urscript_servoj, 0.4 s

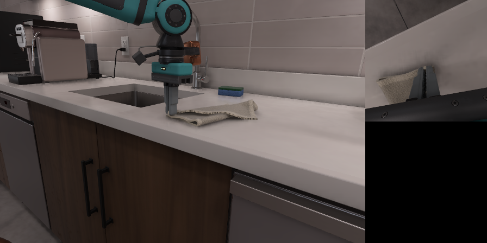R joints 36 6 100 0 74 -26, 591 -381 894, 1 0 -100, 18 98 0, 4. Camera 129 -777 1041, 76 59 -28, 62 -79 2
servoj([0.6245, 0.1069, 1.7392, 0.0030, 1.2868, -0.4461])
rq_move(246)

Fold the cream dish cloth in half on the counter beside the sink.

servoj([0.6244, 0.1068, 1.7343, 0.0032, 1.2932, -0.4459])
rq_move(219)
